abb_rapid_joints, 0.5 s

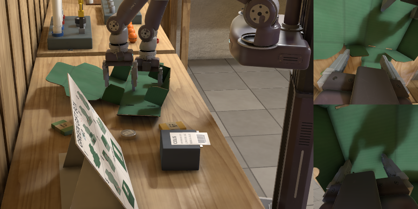R joints -18 63 13 84 25 19 -102, 462 -25 816, -2 14 -99, 99 11 0, 92. L joints -7 54 20 67 1 41 -77, 531 125 894, -5 0 -100, -99 -10 5, 94. Torso joints 784. Base. Camera 158 1744 1568, 13 -90 -42, -99 -16 2
T_ROB_R: MoveAbsJ [-18.0,63.1,13.4,84.3,25.3,19.2,-102.1], vmax, fine, tool0;
T_ROB_R: g_MoveTo 92.0;
T_ROB_L: MoveAbsJ [-7.5,54.4,20.2,67.0,0.7,41.2,-77.5], vmax, fine, tool0;
T_ROB_L: g_MoveTo 94.0;
Set_torso [783.6];
Set_base [0.0,0.0,0.0];

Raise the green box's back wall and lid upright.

T_ROB_R: MoveAbsJ [-17.9,64.7,13.7,82.7,27.1,19.5,-104.1], vmax, fine, tool0;
T_ROB_L: MoveAbsJ [-7.8,51.5,21.7,71.6,3.2,45.8,-79.0], vmax, fine, tool0;
Set_torso [781.9];
Set_base [-0.1,-0.1,0.0];
